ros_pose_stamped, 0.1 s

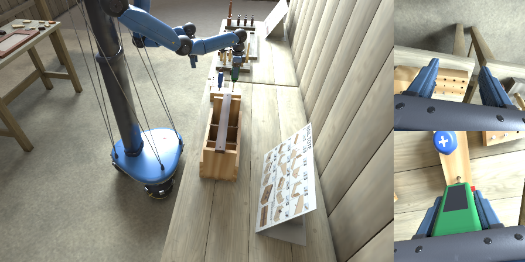R 595 90 198, -1 0 -100, -1 100 0, 46. L 324 238 159, 12 2 -99, 0 100 2, 65. Base. Camera 590 -1240 993, -12 71 -69, 99 16 -1
right_pose: {position: {x: 0.5947, y: 0.0900, z: 0.1978}, orientation: {x: 0.007, y: -1.000, z: 0.002, w: 0.003}}
right_gripper: {position: 0.0461}
left_pose: {position: {x: 0.3244, y: 0.2382, z: 0.1591}, orientation: {x: -0.001, y: 0.998, z: 0.008, w: 0.060}}
left_gripper: {position: 0.0653}
base: {forward: 0.0000, left: 0.0000, turn_left: 0.000}

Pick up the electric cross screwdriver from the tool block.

right_pose: {position: {x: 0.5930, y: 0.0969, z: 0.2373}, orientation: {x: 0.002, y: -1.000, z: -0.002, w: 0.001}}
right_gripper: {position: 0.0362}
left_pose: {position: {x: 0.3239, y: 0.2382, z: 0.1592}, orientation: {x: -0.001, y: 0.998, z: 0.008, w: 0.060}}
base: {forward: -0.0001, left: -0.0002, turn_left: 0.000}
